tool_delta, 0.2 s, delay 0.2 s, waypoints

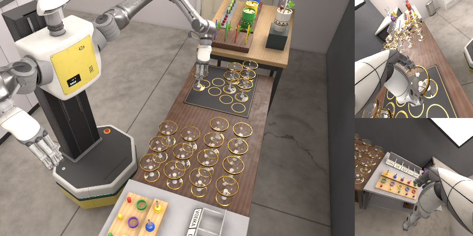R -387 641 490, 0 100 0, 82 0 -57, 104, tips 9 -10 133, 25 112 135, 7 113 135, -11 113 131. L 120 902 1206, 0 100 0, 12 0 99, 79, tips 11 -4 134, 26 -99 136, 7 -100 135, -11 -46 60. Base. Camera 1043, 0 72 69, 100 0 0

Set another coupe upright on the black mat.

R500500500500500500500 L428577506500501496485t500489501i500505501m500506500r500499500 B500500500
